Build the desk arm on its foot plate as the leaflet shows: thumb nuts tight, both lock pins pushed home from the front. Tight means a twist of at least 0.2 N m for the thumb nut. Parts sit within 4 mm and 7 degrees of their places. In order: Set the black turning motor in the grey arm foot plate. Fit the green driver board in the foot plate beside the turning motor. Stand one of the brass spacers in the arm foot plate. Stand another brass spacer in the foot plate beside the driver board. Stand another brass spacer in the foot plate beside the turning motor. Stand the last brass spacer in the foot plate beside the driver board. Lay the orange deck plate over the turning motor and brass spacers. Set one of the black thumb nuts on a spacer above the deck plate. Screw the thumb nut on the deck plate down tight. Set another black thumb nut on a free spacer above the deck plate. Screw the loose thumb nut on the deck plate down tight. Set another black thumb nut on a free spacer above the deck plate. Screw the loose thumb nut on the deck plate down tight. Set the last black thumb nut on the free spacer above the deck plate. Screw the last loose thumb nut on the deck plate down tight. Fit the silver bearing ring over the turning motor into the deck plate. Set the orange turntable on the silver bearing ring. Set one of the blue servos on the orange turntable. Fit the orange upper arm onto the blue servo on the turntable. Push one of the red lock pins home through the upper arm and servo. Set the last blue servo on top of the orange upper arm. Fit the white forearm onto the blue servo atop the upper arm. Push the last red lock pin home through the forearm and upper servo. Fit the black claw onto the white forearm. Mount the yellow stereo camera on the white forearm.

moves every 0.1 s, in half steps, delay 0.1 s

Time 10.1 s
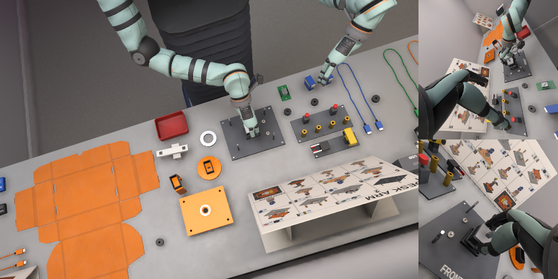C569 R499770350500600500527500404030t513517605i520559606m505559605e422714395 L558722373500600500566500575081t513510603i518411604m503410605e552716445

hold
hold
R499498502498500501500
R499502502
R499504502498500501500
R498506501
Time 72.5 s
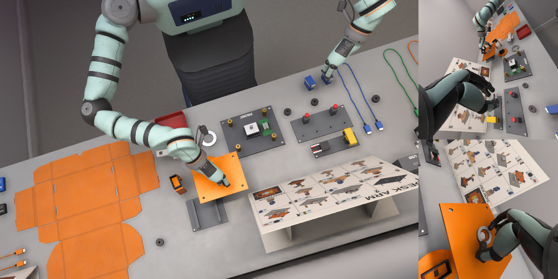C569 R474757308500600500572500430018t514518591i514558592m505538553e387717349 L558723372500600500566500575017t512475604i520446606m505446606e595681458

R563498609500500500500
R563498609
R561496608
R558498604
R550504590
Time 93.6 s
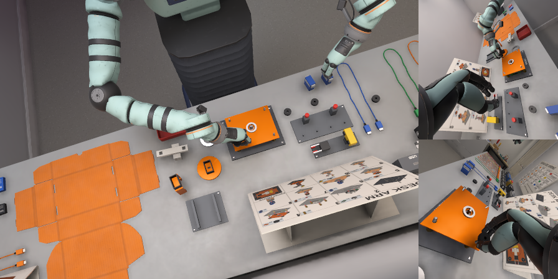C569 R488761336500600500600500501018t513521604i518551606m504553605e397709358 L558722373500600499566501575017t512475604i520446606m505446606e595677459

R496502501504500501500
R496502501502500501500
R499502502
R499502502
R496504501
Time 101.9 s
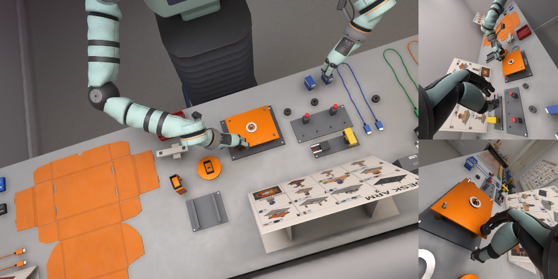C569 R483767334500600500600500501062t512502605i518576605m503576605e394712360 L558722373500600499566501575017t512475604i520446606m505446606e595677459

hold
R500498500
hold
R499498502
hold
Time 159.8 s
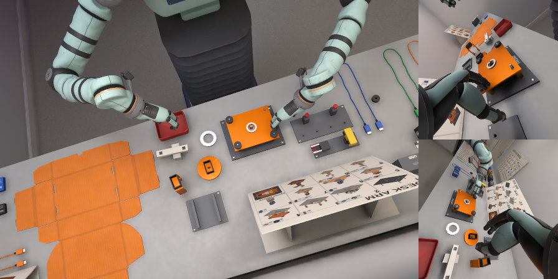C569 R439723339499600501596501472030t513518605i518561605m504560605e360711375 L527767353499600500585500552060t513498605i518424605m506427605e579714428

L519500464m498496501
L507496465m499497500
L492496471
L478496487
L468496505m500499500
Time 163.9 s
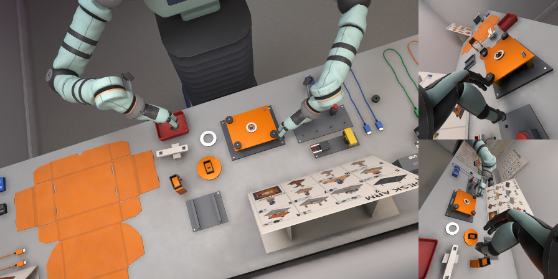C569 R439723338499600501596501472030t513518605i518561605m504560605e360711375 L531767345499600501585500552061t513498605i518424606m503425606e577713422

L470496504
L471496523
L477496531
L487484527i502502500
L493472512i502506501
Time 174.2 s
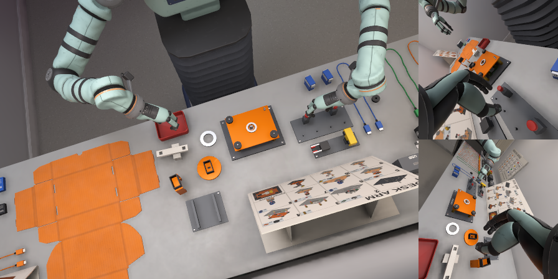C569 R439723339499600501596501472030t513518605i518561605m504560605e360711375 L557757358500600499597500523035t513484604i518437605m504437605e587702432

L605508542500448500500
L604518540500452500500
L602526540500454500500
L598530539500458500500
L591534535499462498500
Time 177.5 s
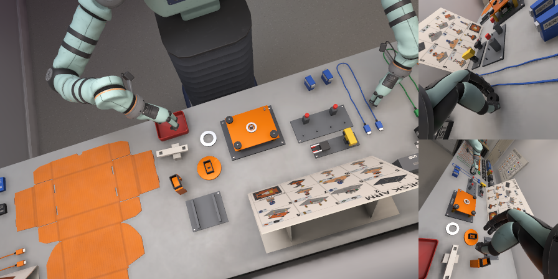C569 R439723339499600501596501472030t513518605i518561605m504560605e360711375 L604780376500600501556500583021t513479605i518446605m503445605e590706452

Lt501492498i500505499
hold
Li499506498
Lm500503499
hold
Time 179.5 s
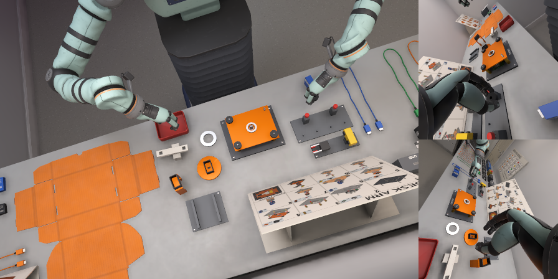C569 R439723339499600501596501472030t513518605i518561605m504560605e360711375 L547757370500600501576499565018t513476604i518446605m503445605e593695448

L381490489498514501500
L385492490500514500500
L403498494501512502500
L426510496501510502500
L458522497498506501500
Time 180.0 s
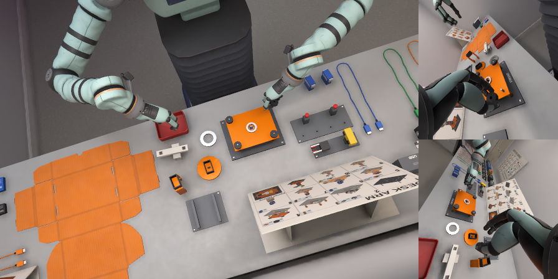C569 R439723339499600501596501472030t513518605i518561605m504560605e360711375 L516757367500600501584499555018t513476604i518446605m503445605e586704431

L484528500
L497518503
hold
L501498502
hold
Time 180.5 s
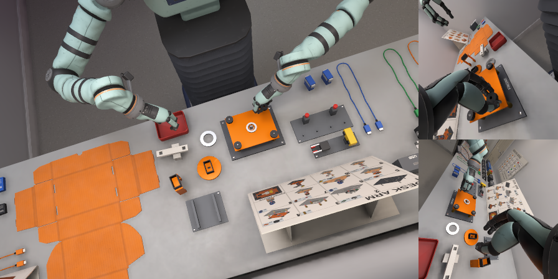C569 R439723339499600501596501472030t513518605i518561605m504560605e360711375 L510762366500600500585500552018t513476604i518446605m503445605e582709428

hold
hold
hold
L502498501
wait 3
L501498504
L502500508501500502500
L500502508
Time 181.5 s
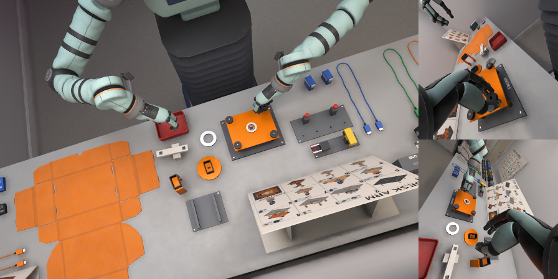C569 R439723339499600501596501472030t513518605i518561605m504560605e360711375 L511762366500600500585500552018t513476604i518446605m503445605e582709428

L499504504
L501506502
L501506502
L499506502
L499506502
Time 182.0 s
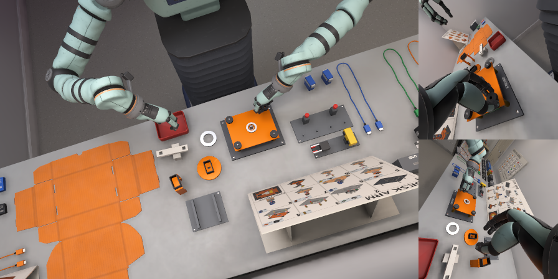C569 R439723339499600501596501472030t513518605i518561605m504560605e360711375 L511764367499600501585500552018t513476604i518446605m503445605e582710429

L501506502
L501506502
L501504502
hold
hold
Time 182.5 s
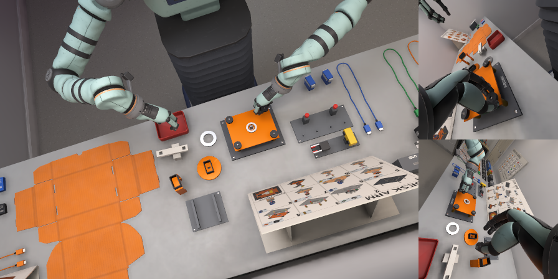C569 R439723339499600501596501472030t513518605i518561605m504560605e360711375 L511766367499600501585500552018t513476604i518446605m503445605e582711430

Lt500493498i499505499
Lt500498500i500502500m500501500
Lt500501500i500499500m500499500
Lt500501500m500499500
Lt500502500i500498500m500498500
Lt500503500i500498500m500497500
Lt500506500i500494500m500494500
L499498502t500511500i500489500m500489500
Lt500515500i500485500m500485500
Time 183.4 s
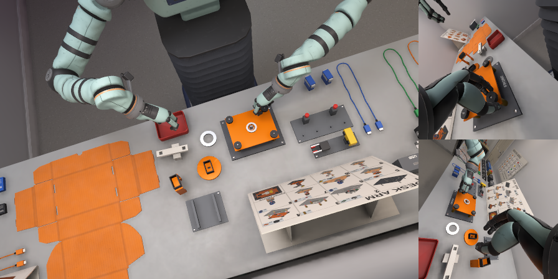C569 R439723339499600501596501472030t513518605i518561605m504560605e360711375 L511766367499600501585500552030t513482605i518440606m503439605e582711430

Lt500515500i500485500m500486500
Lt500510500m500492500
hold
hold
hold
hold
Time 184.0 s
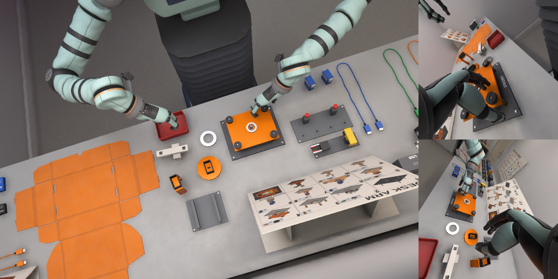C569 R439723339499600501596501472030t513518605i518561605m504560605e360711375 L511766367499600501585500552062t512498605i518423606m503424605e582711430

hold
L517500524499500498500
L531502545
L526502549
L517500539m501501500
L521498523m501508500
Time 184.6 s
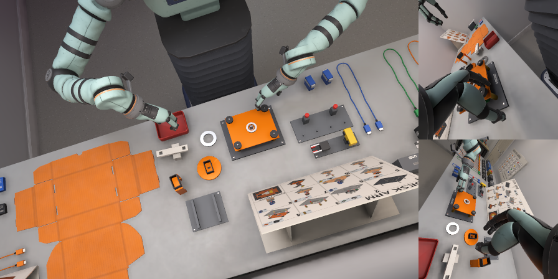C569 R439723339499600501596501472030t513518605i518561605m504560605e360711375 L515767375500600500585500552066t512498605i518423606m503416605e585709437

L530498504m500510500
L533498485m499510500
L529498471m498507500
L527500461
L520500459m498498501
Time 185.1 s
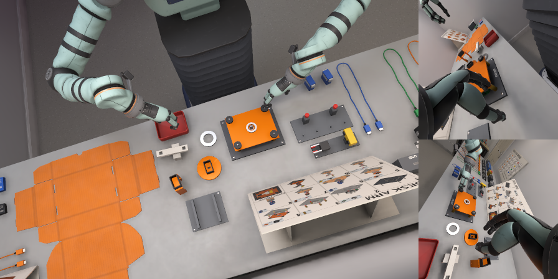C569 R439723339499600501596501472030t513518605i518561605m504560605e360711375 L523767373500600500586500552059t512498605i518424606m505429605e587706439

L506498463m498497500
L490496472m499496500
L476496488
L470496504
L472496520m500499500
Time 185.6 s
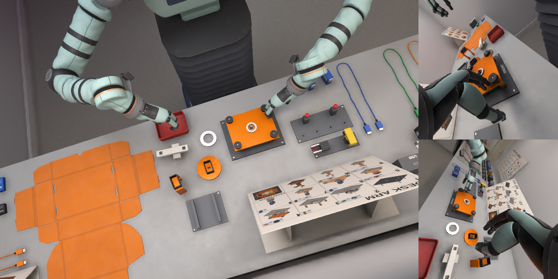C569 R439723339499600501596501472030t513518605i518561605m504560605e360711375 L521767366500600501585500552062t512498605i518423606m503424605e585708433

L477496531
L479498537i502502500
L482498538i502507501
L492498539i502508501
L506498538i501504500m502506500
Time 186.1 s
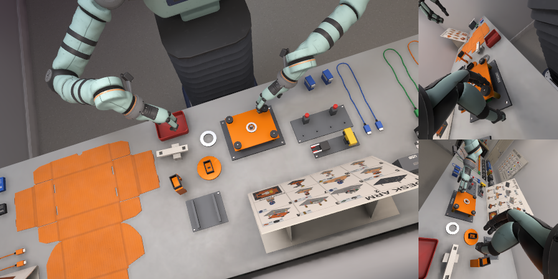C569 R439723339499600501596501472030t513518605i518561605m504560605e360711375 L515767373500600500585500553066t512498605i517423605m502417605e585709435

L521498525i501500500m502510500
L533498506i500498500m501511500
L533498485m500511500
L529498471
L527500463m497502500
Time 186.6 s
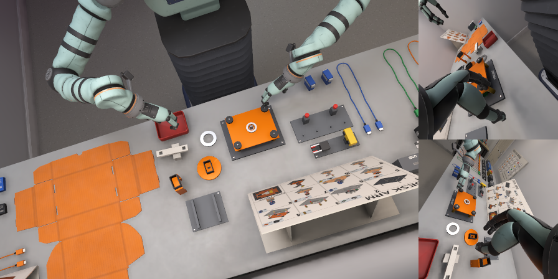C569 R439723339499600501596501472030t513518605i518561605m504560605e360711375 L521767375500600500586500552059t512498605i518424606m506429605e587706439

L520500461m498498501
L506496463m498496501
L492496471i499498500m499495501
L478496487m500496500
L470496504
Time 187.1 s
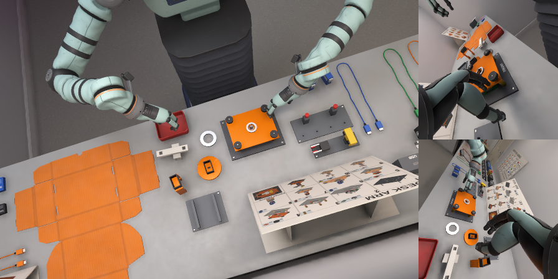C569 R439723339499600501596501472030t513518605i518561605m504560605e360711375 L523767366500600501585500552062t512498605i518423606m503425606e586707434

L470496521
L476498534
L479498537i502502500
L483498536i502506501
L494498539i502507501
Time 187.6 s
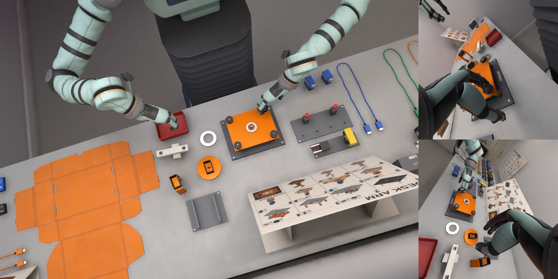C569 R439723338499600501596501472030t513518605i518561605m504560605e360711375 L516767371500600500585500553066t512498605i517420605m502419605e585708434

L507498540m502506500
L521498525i501500500m501510500
L532498504i500499500m500510500
L533498485m499507500
L529498471m498506499
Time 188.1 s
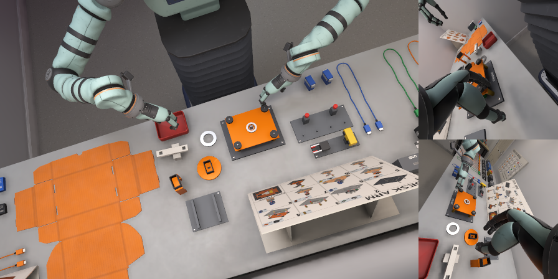C569 R439723339499600501596501472030t513518605i518561605m504560605e360711375 L519767377500600501586500552062t512498605i518424606m507424605e587706439

L525500464m497501500
L520500461m498498500
L507498465i499497499m499496500
L492496471m500496500
L478496487m500496501
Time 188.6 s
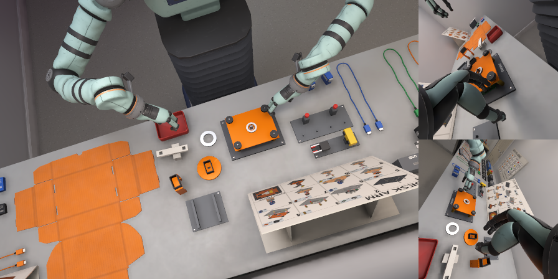C569 R439723338499600501596501472030t513518605i518561605m504560605e360711375 L524767367500600501585500552061t512498605i518424605m503426605e586706435

L468496503
L463496510m500499500
L466498512
L479498508
hold
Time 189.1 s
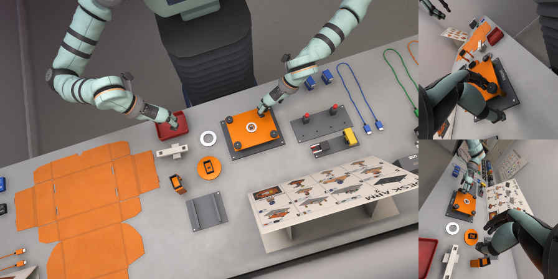C569 R439723339499600501596501472030t513518605i518561605m504560605e360711375 L516767367500600501585500552062t512498605i517423605m503423605e584708431

hold
hold
L499496525
L498496546498500501500
L503496547
L509498541
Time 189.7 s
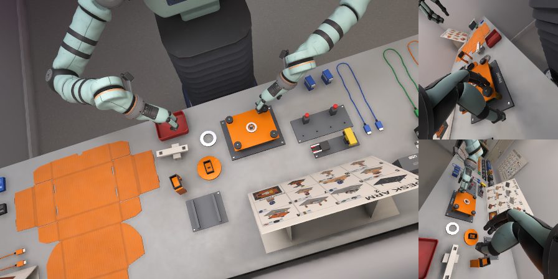C569 R439723339499600501596501472030t513518605i518561605m504560605e360711375 L515767372500600500585500552064t512498605i518423605m503419605e585708434

L521498525m501508500
L532498504m500509500
L531498485
L529498469m498505500
L527500461
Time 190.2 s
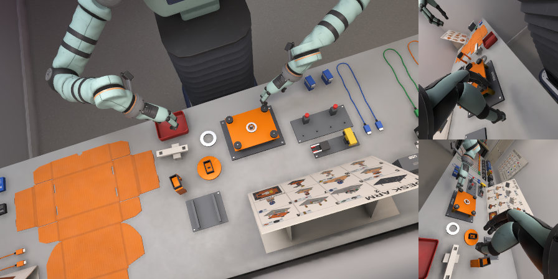C569 R439723339499600501596501472030t513518605i518561605m504560605e360711375 L520767376499600500586501552061t512498605i518423605m506426605e588705439

L520500461m498497501
L506498463m499497500
L491496469499500498500m500497500
L478496487m500497500
L470496504
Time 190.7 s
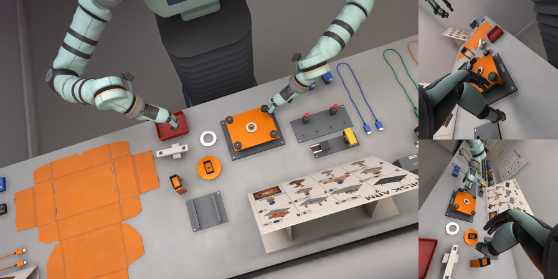C569 R439723338499600501596501472030t513518605i518561605m504560605e360711375 L524767366500600500585500552061t512498605i518423605m503425605e586705433

L472498520
L476498534
L479498537
L483496536i502507502
L492498539i502507502m501503500
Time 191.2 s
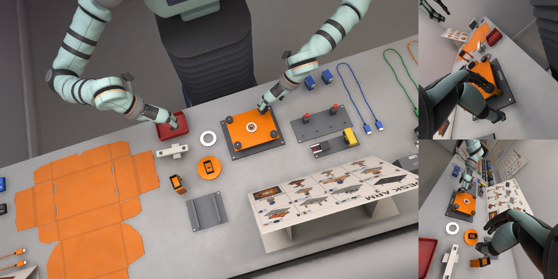C569 R439723338499600501596501472030t513518605i518561605m504560605e360711375 L516767370500600500585500553066t512498605i517418604m502421605e585707434

L507498540i501503501m502506500
L521498523i500500499m502509500
L533500506i500499499m500510500
L531500485m499507500
L529498471i500499500m498506500
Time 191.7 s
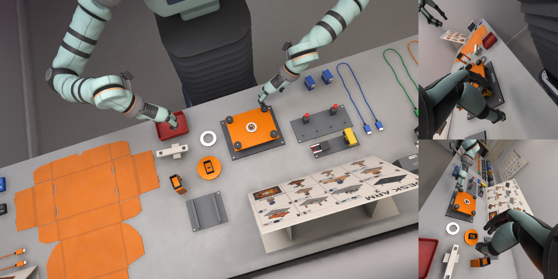C569 R439723339499600501596501472030t513518605i518561605m504560605e360711375 L518767377500600500586500552062t512498605i518424605m506423605e588705439

L525498464m498500500
L521500463m498497500
L509498464i499497500m499496500
L492496471m500496500
L477496486
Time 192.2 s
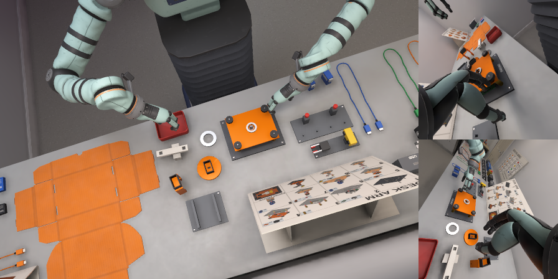C569 R439723338499600501596501472030t513518605i518561605m504560605e360711375 L524767368500600500586500552061t512498605i518424605m503426605e587704435

L468496505
L473496522
L478498533
L479498537
L483496536i502507501
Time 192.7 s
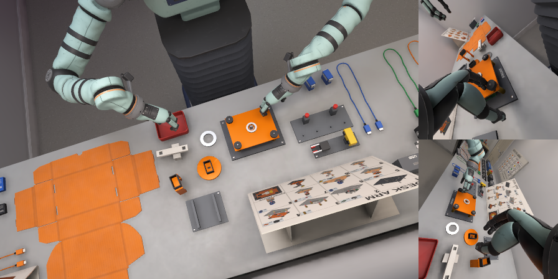C569 R439723338499600501596501472030t513518605i518561605m504560605e360711375 L518767369500600500585500553065t512498605i515418604m504424605e585706433

L492498539i502508501
L506498538i501503500m502507500
L521498523i501500500m501509501
L533498506i500498500m500510501
L531498485m499507500e504496505
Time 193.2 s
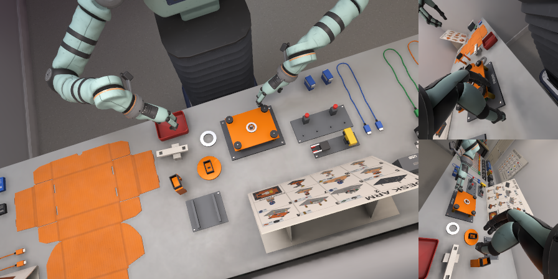C569 R439723339499600501596501472030t513518605i518561605m504560605e360711375 L517767377500600500585500552063t512498605i518425605m505421605e587706438

L527498472
L525500464m498499500
L521498465m498496500
L513484478m499496500
L496472493i499498500m500496500
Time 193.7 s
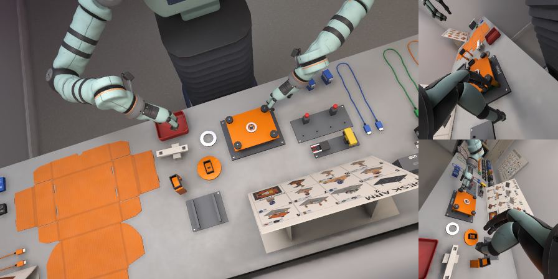C569 R439723339499600501596501472030t513518605i518561605m504560605e360711375 L524767370500600500586500552060t512498605i518425606m504427605e587704436

L448478492
L410490481
L434494485
L476496496i500501500
hold
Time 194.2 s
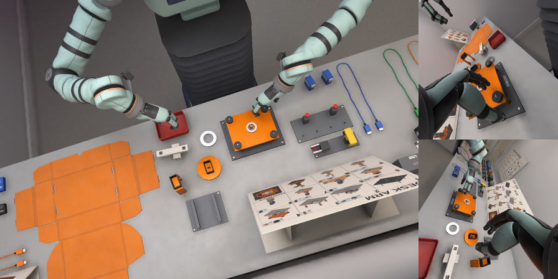C569 R439723339499600501596501472030t513518605i518561605m504560605e360711375 L512763366500600500585500552063t512498605i517423606m504423605e583707427

hold
hold
hold
L500498500500462500500t500495500i500504500m500506500
L500498500500422500500t500490500i500510500m500511500
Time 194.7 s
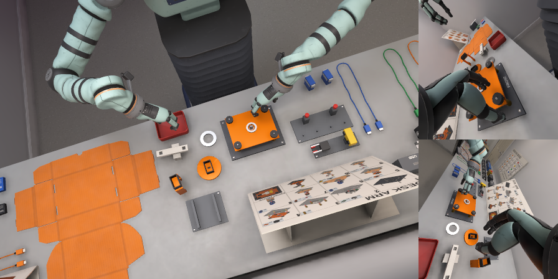C569 R439723339499600501596501472030t513518605i518561605m504560605e360711375 L511763366500600500585500552062t512498605i517424606m504423605e583707427

L501498502500410500500t500489500i500511500m500512500e481556528
L500498500498410501500t500490500i500511500m500511500
L502502499498408499500t500491500i500505500m500505500
L502508499498408499500t500497500i500505500m500504500
L500508500498408499500t500497500
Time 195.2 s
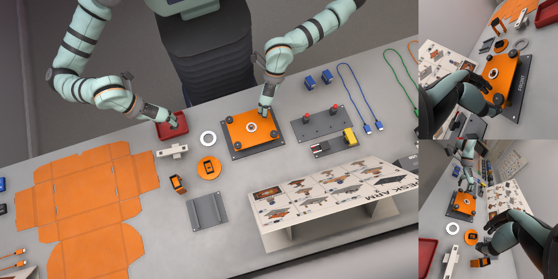C569 R439723339499600501596501472030t513518605i518561605m504560605e360711375 L512764366500600501522499598035t513485605i517437606m504438605e577721433

L499508502499408498500t500497499i500505499m500503500
L499510504499408498500t500498500i500501500m500501500
L499510504499416496500t500498500i500503500m500502500
L499506504499448496500t501500500i500504500m500505500
Lt501500500i500506500
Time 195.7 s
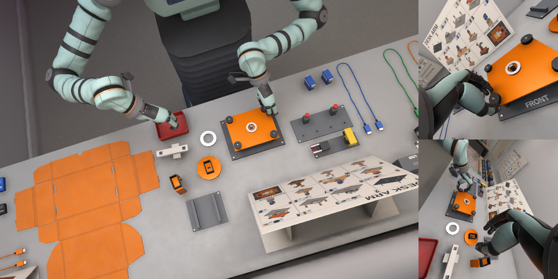C569 R439723339499600501596501472030t513518605i518561605m504560605e360711375 L512767366499600500441499581029t512483605i517441605m504441605e550744435

Li500505500m500505500
Li500505500m500505500
Li500506500m500505500
Li500501500m500505500
Lm500505500
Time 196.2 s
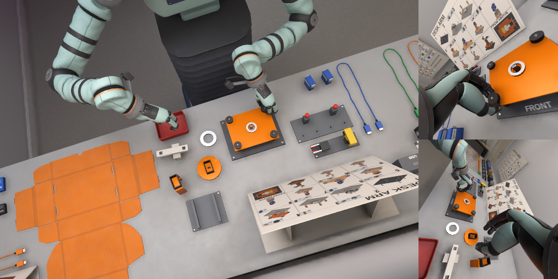C569 R439723339499600501596501472030t513518605i518561605m504560605e360711375 L512767366500600500435500576022t513483605i517448606m504449605e546745436

Lm500503500
Lt501490499i500508498m500502499
Lt501483496i500513496m500504497
Lt502478494i499516494m500507496
Lt501485496i499511496m500505497
Li499511496
hold
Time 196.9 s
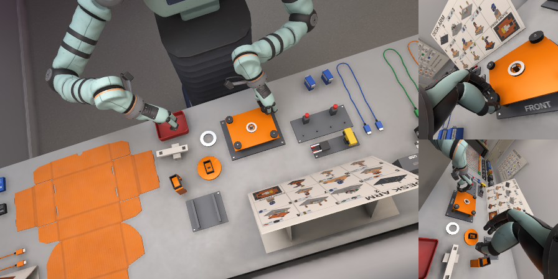C569 R439723339499600501596501472030t513518605i518561605m504560605e360711375 L512767366500600500435500576017t513480604i518449606m503451605e546745435

hold
L501496502500542500500
L499496502500586500500e637414477
L501496504501600502500t501484496i499513495
L503496503502602501500t501482495i499514495m501506498
L501496502502604501500t501480494i498516494
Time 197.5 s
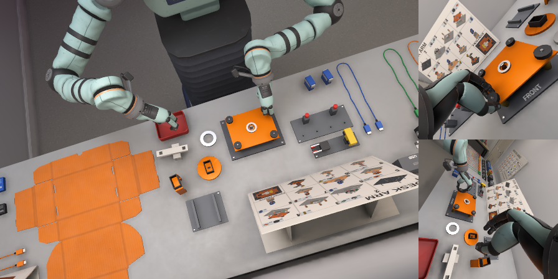C569 R439723339499600501596501472030t513518605i518561605m504560605e360711375 L511768366501600500480501598017t514480604i518449606m503451605e567731432

L501496504501604502500
L501498504501604502500t500481494
L503498503501600502500m500507497
L504496501501580502500
L504496501501560502500
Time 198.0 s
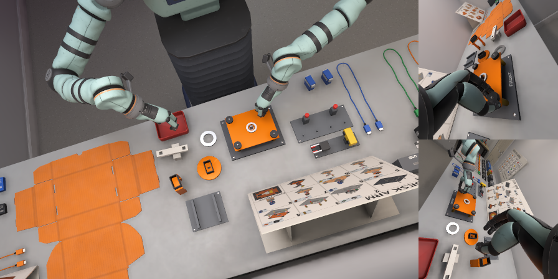C569 R439723339499600501596501471030t513518605i518561605m504560605e360711375 L511768366501600500571499571017t515479604i516448606m503451605e582707427

L504496501501554502500t496482495i501518493m501506497
L502496501500552500500
L502496501500552500500
L502496501500554500500
L502496501500554500500
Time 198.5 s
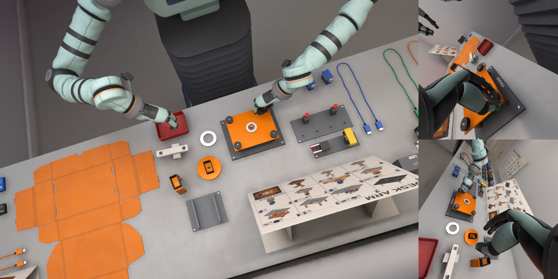C569 R439723339499600501596501472030t513518605i518561605m504560605e360711375 L511767366500600500597500526016t516478604i519448606m503451605e581701420

L502496501500550500500t494482494
L502496501500532500500
hold
Lt499483494i497519492m501504498
hold
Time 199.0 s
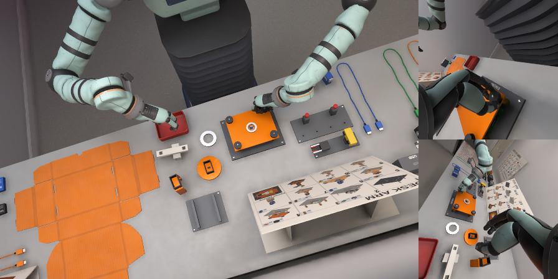C569 R439723338499600501596501472030t513518605i518561605m504560605e360711375 L511767365499600500600501493015t512478604i520447606m503453605e577703415

L503496503500506500500
L503496503500522500500
L503496503499540498500
L501496504499550498500
L502496506500548500500t501485496
